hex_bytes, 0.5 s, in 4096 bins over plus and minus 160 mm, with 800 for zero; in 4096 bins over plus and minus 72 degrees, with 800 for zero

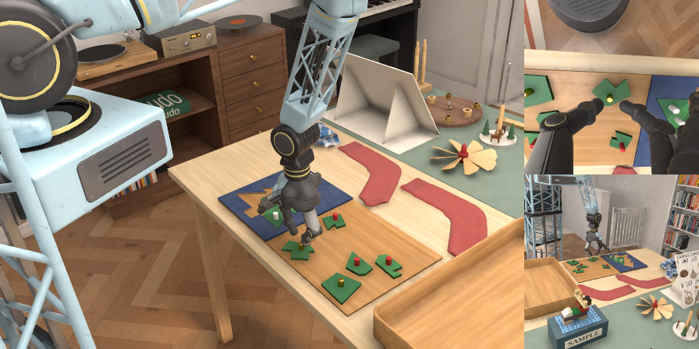R 17 795 1014, -2 100 5, -55 -5 84, 26, tips 0 -26 175, 30 124 157, 0 24 178, -30 125 157. Camera 861, -5 52 85, 100 9 0

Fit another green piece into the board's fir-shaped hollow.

7FB7E68F5800800800D8B8008198018008008008007DF801800800800
